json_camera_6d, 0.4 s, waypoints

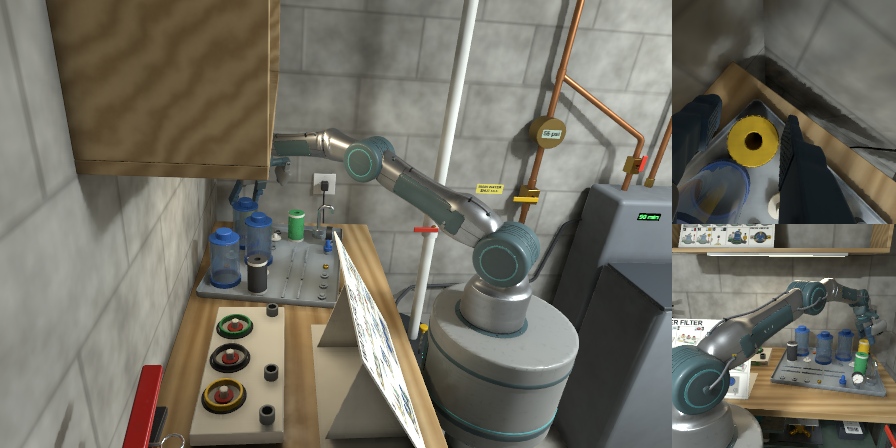R -284 -83 1571, -26 63 74, 89 -13 43, 64. Base. Camera 720, 7 -90 -42
{"arm": {"position": [-0.284, -0.083, 1.571], "rotation": [-0.366, -0.767, 0.527, 0.895, -0.135, 0.426], "gripper": 0.064}, "base": [0.000, 0.000, 0.000]}

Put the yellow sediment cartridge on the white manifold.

{"arm": {"position": [-0.288, -0.055, 1.583], "rotation": [-0.366, -0.768, 0.525, 0.894, -0.135, 0.427], "gripper": 0.064}, "base": [0.000, 0.000, 0.000]}
